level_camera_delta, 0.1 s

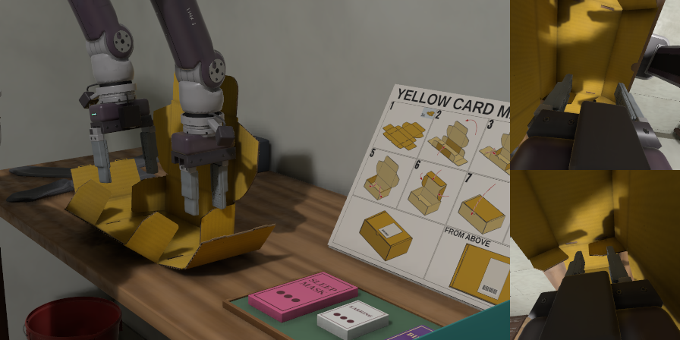R -85 391 1246, 1 100 0, 80 -1 61, 44. L -225 358 1335, 12 98 -13, -80 2 -60, 81. Base. Camera 475, 0 26 97, 100 1 0

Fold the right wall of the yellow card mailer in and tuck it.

R500507500499499501501 L456498522509500508495
